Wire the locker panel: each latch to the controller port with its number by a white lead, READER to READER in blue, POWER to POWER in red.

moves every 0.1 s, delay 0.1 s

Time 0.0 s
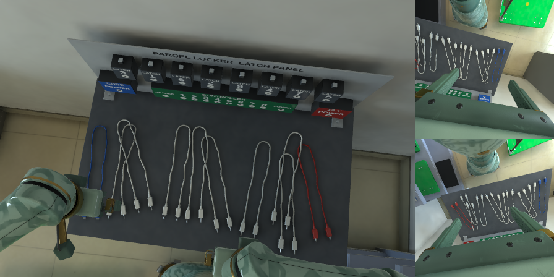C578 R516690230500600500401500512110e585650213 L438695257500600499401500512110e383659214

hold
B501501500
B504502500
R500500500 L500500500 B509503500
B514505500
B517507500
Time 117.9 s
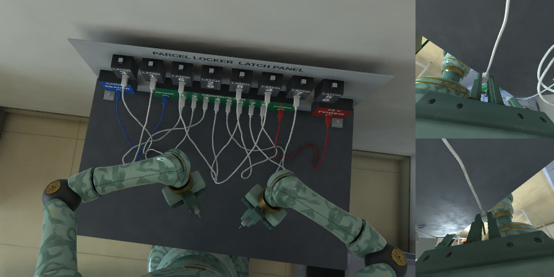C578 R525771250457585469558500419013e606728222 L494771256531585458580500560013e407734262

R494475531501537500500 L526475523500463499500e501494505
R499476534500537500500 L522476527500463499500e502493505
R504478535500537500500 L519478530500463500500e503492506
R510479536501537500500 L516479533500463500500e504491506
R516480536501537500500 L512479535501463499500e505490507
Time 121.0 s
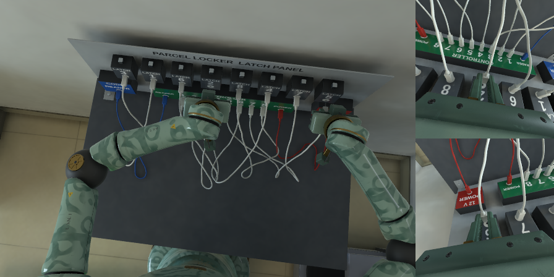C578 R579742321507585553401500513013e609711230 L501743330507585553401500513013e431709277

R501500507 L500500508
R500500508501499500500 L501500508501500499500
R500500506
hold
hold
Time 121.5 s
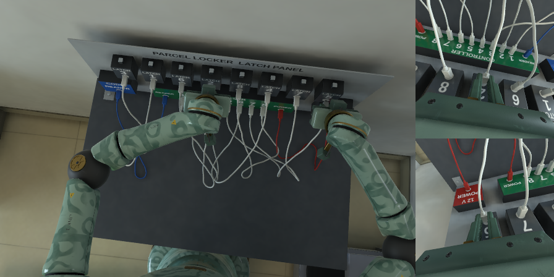C578 R579742324507584553401500512013e608711231 L501743333507584553401500513013e432709277

R500501506501500500500 L501500506
R501501510502500500500 L501501510501500500500
R501502511503500500500 L501502511503500500500
R501502510504500500500 L501502510505500499500
R501502509501500500500 L501502508502500500500
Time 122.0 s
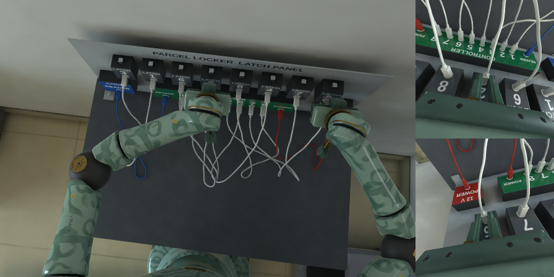C578 R579742325507583555401500512013e607712232 L502743334507584554401500513013e432709276

R501501509498500500500 L501502508498500500500
L501502508498500500500
R501502509501500500500
hold
hold
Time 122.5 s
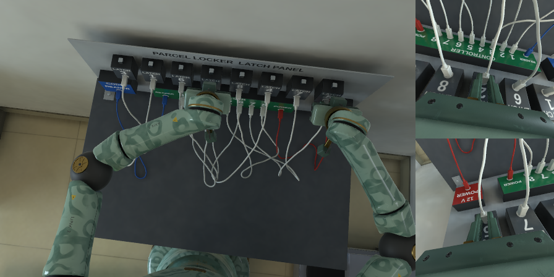C578 R579742325507585552401500512013e606711233 L502743334507585552401500513013e434709276

R501501504 L500501504
R500500500501500500512 L500500500501500500512
R500500499
L499500500
hold
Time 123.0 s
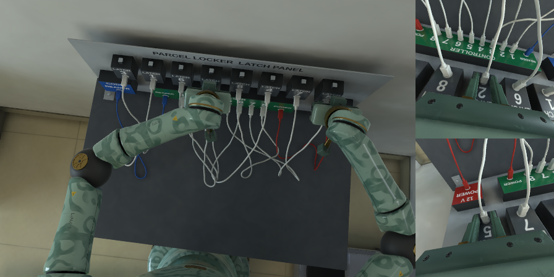C578 R579742326507585553401500512025e607711233 L502743335506585553401500513025e433709277

R499498498 L499499498
R499496494 L500496494
R499491487 L499491487
R498485476501500500500 L497485476
R496481466 L495481467
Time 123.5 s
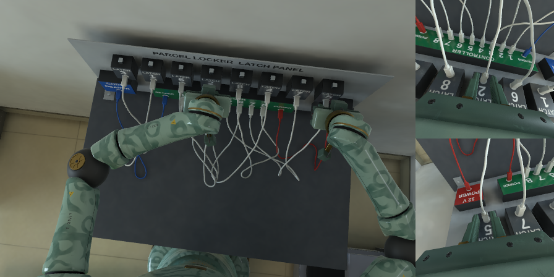C578 R579738318507584554401500512025e610709229 L501739327507584553401500513025e430708277

R497480459501500500500 L493479460501500499500
R498481456501500500500 L492480458502500499500
R499483455502500500500 L490482458503499500500
R501485456503500500540 L489484459503499500540
R503489463504500500540 L489487465503500500540
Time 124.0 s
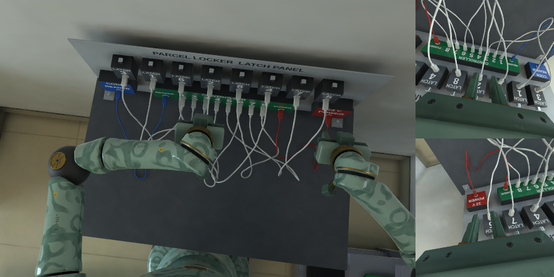C578 R578729297507582557401500512042e620703212 L496730307508582557401501513039e421701278

R504492471504500500528 L489489473504500500531
R503495481502500500500 L492493483
R502497488501500500500 L495496490501500500500e497495500
R501499494 L498498495e500499500
Le500499500
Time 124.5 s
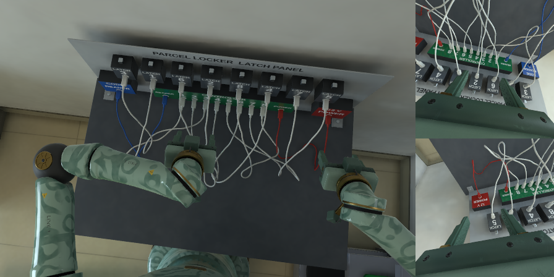C578 R579727287507579561401500512070e624699202 L492726298508579561401501513070e418697278

R500499500500500500500
hold
L499500499
R500500499
hold
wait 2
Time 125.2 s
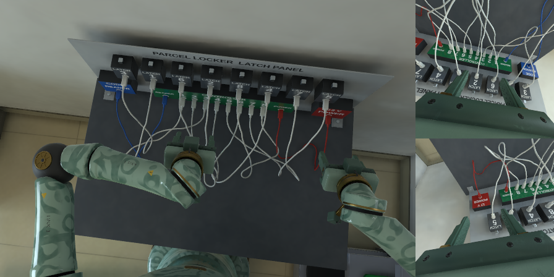C578 R579726287507579561401500512070e624699202 L492726298508579560401501513070e417696278

hold
hold
hold
hold
hold
